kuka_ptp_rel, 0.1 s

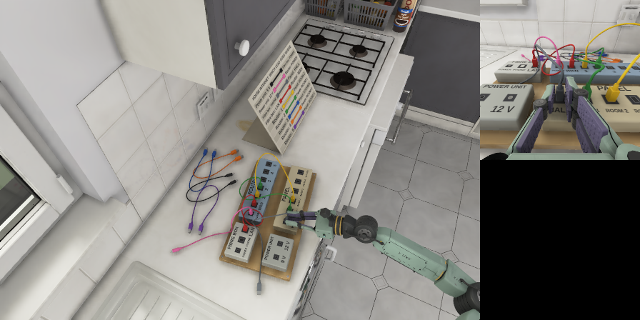R joints 110 83 -81 98 -68 27 -29, 716 -456 76, 97 1 -25, 1 -100 1, 16. Torso joints 610. Base. Camera 626 153 1197, 25 -57 -79, -94 -33 -6

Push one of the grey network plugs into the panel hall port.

PTP_REL {A1 -0.01, A2 -0.07, A3 0.03, A4 -0.09, A5 0.05, A6 0.08, A7 -0.12}
GRIP(26.0)
